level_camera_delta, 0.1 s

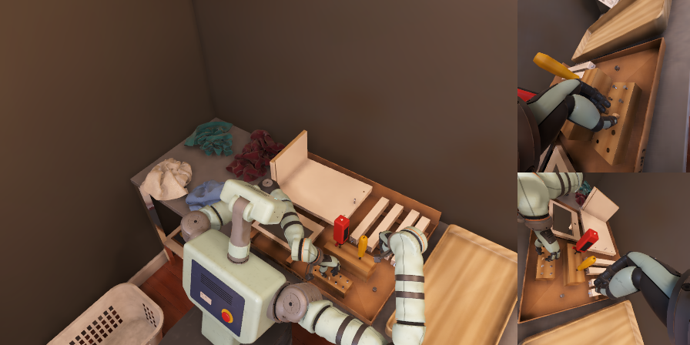R 286 1073 730, 0 100 0, -8 0 100, 0, tips 9 35 104, 17 41 105, 4 42 105. L 134 1295 803, 0 100 1, -97 0 -24, 18, tips 13 -24 104, 17 -54 105, 3 -54 106. Base. Camera 1373, -6 69 72, 100 9 0

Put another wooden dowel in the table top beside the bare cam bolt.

R500500500t500502499i501498500m500498499 L500503499t500500500i500500500m500500500
